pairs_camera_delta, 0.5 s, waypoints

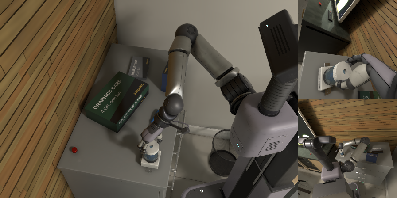R 10 180 1077, 0 64 76, -85 40 -33, 51, tips 12 7 104, 20 71 105, 5 71 105, -8 36 47. Base. Camera 1048, 1 -64 -76

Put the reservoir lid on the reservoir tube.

position x=-2 y=+1 z=+0 rotation rx=-0.4 ry=+47.6 rz=+57.2 grip=-15 thumb thumb_x=+1 thumb_y=+14 thumb_z=-1 index index_x=-1 index_y=-7 index_z=+0 middle middle_x=+0 middle_y=-5 middle_z=+0 ring ring_x=+0 ring_y=+0 ring_z=+0
